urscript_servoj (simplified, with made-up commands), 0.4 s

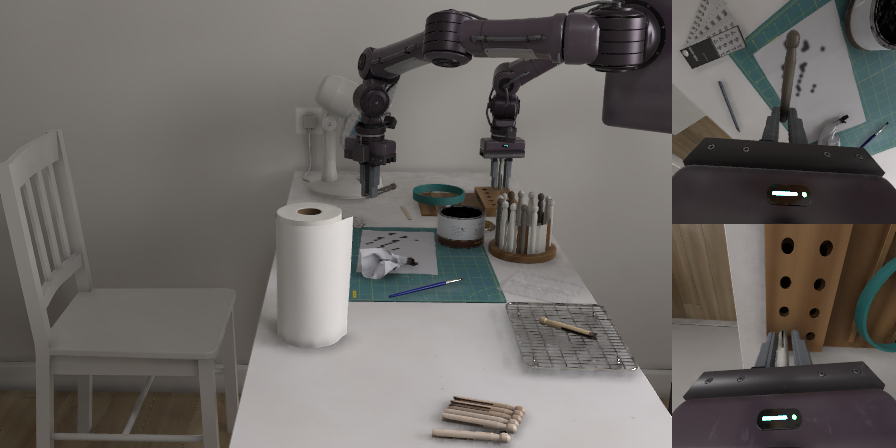R joints 84 39 -121 59 -56 13 -19, 563 -359 43, 0 1 -100, 71 70 1, 21. L joints 89 16 -113 49 -71 14 35, 621 176 128, 0 0 -100, -100 3 0, 11. Torso joints 760. Base. Camera -503 1811 687, 57 -76 -31, -80 -60 0
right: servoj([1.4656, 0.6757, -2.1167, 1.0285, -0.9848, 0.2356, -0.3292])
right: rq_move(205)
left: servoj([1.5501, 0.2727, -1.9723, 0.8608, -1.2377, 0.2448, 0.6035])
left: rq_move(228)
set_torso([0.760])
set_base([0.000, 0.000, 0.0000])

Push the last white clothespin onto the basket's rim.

right: servoj([1.4564, 0.6592, -2.1217, 1.0028, -0.9875, 0.2473, -0.3341])
right: rq_move(254)
left: servoj([1.5485, 0.2648, -1.9755, 0.8474, -1.2387, 0.2508, 0.5986])
left: rq_move(255)
set_base([0.000, 0.000, 0.0002])
